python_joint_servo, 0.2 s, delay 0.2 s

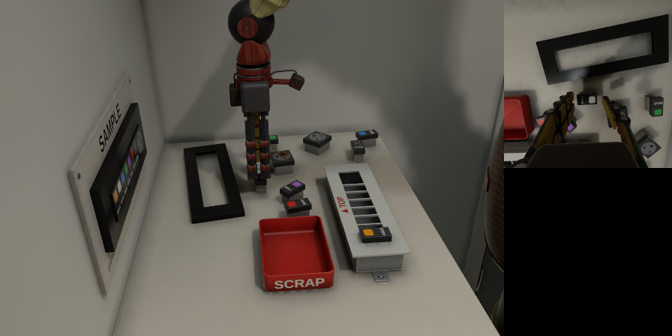R joints -14 34 25 84 1 36 -11, 639 149 65, 0 1 -100, 41 -91 -1, 60. Torso joints 259. Camera 301 942 544, 35 -79 -50, -92 -38 -5
arm.servo_j([-0.236, 0.599, 0.436, 1.468, 0.012, 0.628, -0.191])
arm.gripper.move(0.060)
torso.move(0.259)

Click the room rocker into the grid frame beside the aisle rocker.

arm.servo_j([-0.239, 0.610, 0.445, 1.468, 0.010, 0.609, -0.196])
